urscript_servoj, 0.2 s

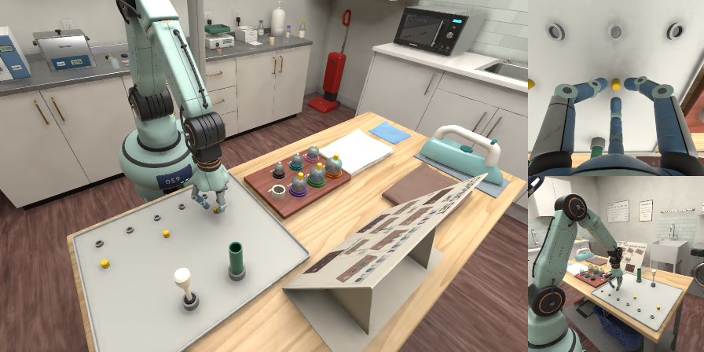R joints -1 12 118 0 40 -60, 390 6 38, -1 0 -100, 50 87 0, 29, tips 0 -23 147, 19 11 147, -19 11 146. Torso joints 204. Base. Camera 872 -198 588, -60 47 -65, 60 80 4
servoj([-0.0106, 0.2111, 2.0519, 0.0047, 0.7061, -1.0417])
rq_move(203)
set_thumb([0.000, -0.023, 0.147])
set_index([0.019, 0.011, 0.147])
set_middle([-0.019, 0.011, 0.146])
set_torso([0.204])
set_base([0.000, 0.000, 0.0000])

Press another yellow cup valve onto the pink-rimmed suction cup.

servoj([-0.0106, 0.2320, 2.0615, 0.0049, 0.6745, -1.0416])
set_index([0.020, 0.011, 0.147])
